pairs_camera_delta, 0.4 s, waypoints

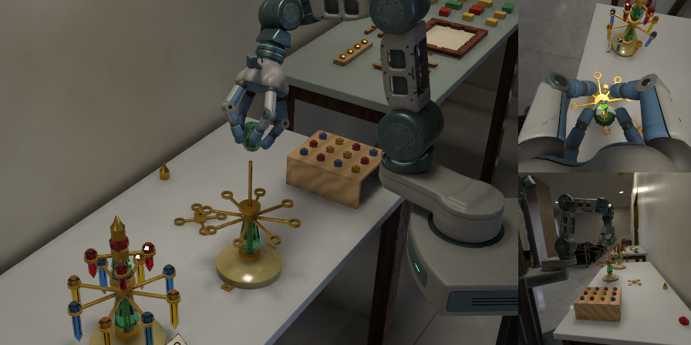R -20 -75 1639, -25 97 -6, -46 -6 89, 49, tips 0 -29 154, 24 0 153, 0 39 157, -40 0 157. Base. Camera 1142, 2 -85 -53

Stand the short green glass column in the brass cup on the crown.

position x=-2 y=+12 z=-14 rotation rx=-0.1 ry=+0.2 rz=-0.4 grip=-14 thumb thumb_x=+0 thumb_y=+0 thumb_z=+0 index index_x=+0 index_y=+0 index_z=+0 middle middle_x=+0 middle_y=-14 middle_z=-4 ring ring_x=+14 ring_y=+0 ring_z=-4
